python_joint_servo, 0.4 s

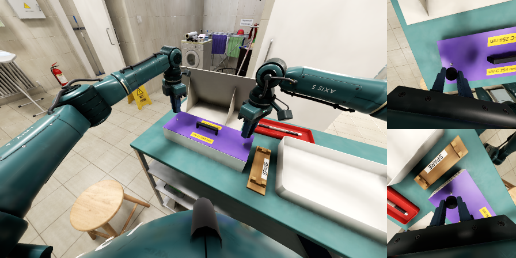R joints 97 41 -91 100 -84 93 -159, 464 -169 144, 0 0 -100, -62 78 0, 26. L joints 88 12 -74 51 78 -101 168, 606 117 146, 1 1 -100, -75 -66 -1, 26. Torso joints 392. Base. Camera 112 6 466, 74 5 -67, 6 -100 0
right.servo_j([1.688, 0.716, -1.583, 1.750, -1.469, 1.619, -2.780])
right.gripper.move(0.026)
left.servo_j([1.539, 0.217, -1.299, 0.882, 1.368, -1.754, 2.929])
left.gripper.move(0.026)
torso.move(0.392)
base.move(0.000, 0.000, 0.000)

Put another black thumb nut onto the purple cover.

right.servo_j([1.613, 0.722, -1.620, 1.764, -1.541, 1.543, -2.775])
right.gripper.move(0.018)
left.servo_j([1.476, 0.225, -1.338, 0.896, 1.358, -1.677, 2.937])
left.gripper.move(0.018)
